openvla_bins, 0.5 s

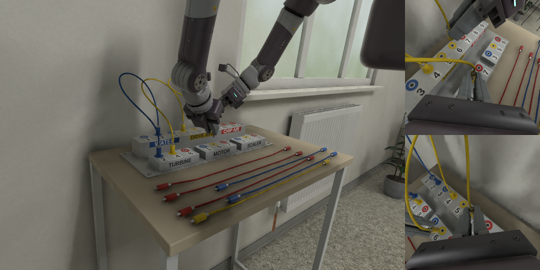R 24 -74 847, -75 62 21, 3 -30 95, 11. L 29 -19 741, 27 51 82, 90 18 -40, 11. Base. Camera 284, 6 -95 -30

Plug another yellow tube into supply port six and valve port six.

128 131 129 128 128 128 1 128 131 129 128 129 127 0 128 128 128
